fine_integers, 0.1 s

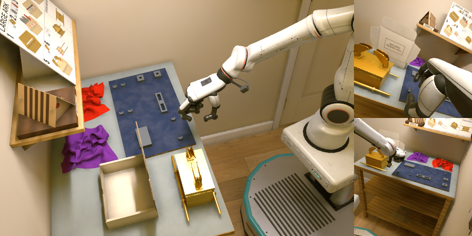R 496 -248 131, 24 13 -96, 92 -33 19, 26, tips 23 33 155, 23 100 157, 9 62 105, -14 57 94, -30 55 85. Camera 885 507 1136, -25 -61 -76, -89 44 -6
49633,-24755,13137,25017,17937,4259,2620,2300,3328,15511,2333,9986,15670,882,6171,10547,-1393,5722,9355,-3008,5547,8492

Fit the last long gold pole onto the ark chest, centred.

49606,-24922,13268,24955,17981,4209,2585,2357,3423,15513,2297,9987,15660,872,6159,10559,-1382,5791,9296,-2979,5554,8447
